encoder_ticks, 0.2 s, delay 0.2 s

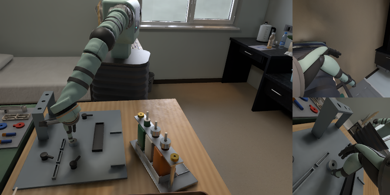R joints 7 88 -121 43 -19 98 -58, -88 -681 938, 0 0 -100, -30 95 0, 46, tips 13 10 104, 20 69 106, 6 68 105. L joints -48 27 -19 103 98 -8 71, 145 240 812, 82 -57 -10, -7 -27 96, 81, tips 13 10 103, 18 -89 104, 3 -90 105. Torso joints 395. Base. Camera 246 -1308 1469, -7 88 -47, 99 10 4
2133,3050,674,2535,1835,3163,1394,46,13,10,104,20,69,106,6,68,105,1505,2358,1829,3224,3162,1952,2857,81,13,10,103,18,-89,104,3,-90,105,395,0,0,2048

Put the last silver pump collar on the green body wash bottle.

2087,2975,688,2434,1853,3206,1390,46,12,10,104,21,69,106,6,69,105,1505,2358,1829,3224,3162,1952,2857,81,13,10,103,18,-89,104,3,-90,105,395,0,0,2048
